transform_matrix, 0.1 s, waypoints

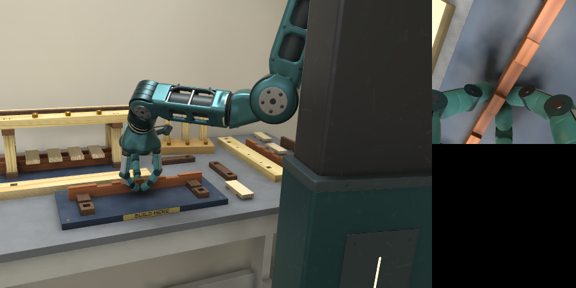R 322 311 38, 8 1 -100, -98 -17 -8, 14, tips 0 -23 152, 9 5 152, -10 6 150. Base. Camera -624 361 425, 93 -23 -28, -23 -97 5
matrix: 0.167 -0.983 0.083 0.322 -0.986 -0.167 0.008 0.311 0.006 -0.083 -0.997 0.038; gripper: 0.014; thumb: 0.000 -0.023 0.152; index: 0.009 0.005 0.152; middle: -0.010 0.006 0.150
base: 0.000 0.000 0.000

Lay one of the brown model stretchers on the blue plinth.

matrix: 0.167 -0.983 0.083 0.322 -0.986 -0.166 0.008 0.311 0.006 -0.083 -0.996 0.038; gripper: 0.030; thumb: 0.000 -0.026 0.152; index: 0.020 0.011 0.152; middle: -0.018 0.011 0.152
